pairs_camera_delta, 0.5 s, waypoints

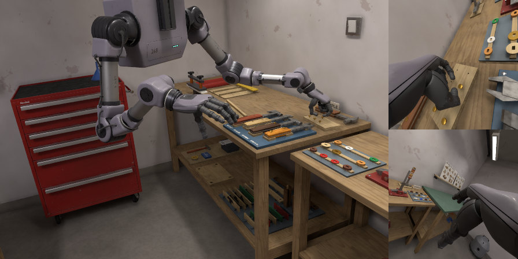R 70 -9 914, 60 79 11, 68 -43 -60, 96, tips 15 -12 123, 26 105 124, 5 106 125, -16 106 122, -40 102 103. L 613 -63 1550, 8 93 36, -92 -6 38, 10, tips 15 -29 108, 22 -64 109, 5 -43 74, -11 -40 66, -27 -37 59. Base. Camera 606, -8 -93 -36

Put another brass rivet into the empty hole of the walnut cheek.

R: position x=+0 y=+0 z=+0 | L: position x=+3 y=+31 z=+7 grip=+1 thumb thumb_x=+0 thumb_y=+0 thumb_z=+0 index index_x=+0 index_y=+0 index_z=+0 middle middle_x=+0 middle_y=+0 middle_z=+0 ring ring_x=+0 ring_y=+0 ring_z=+0 little little_x=+0 little_y=+0 little_z=+0 | base forward=+0 left=+0 turn_left=+0.0
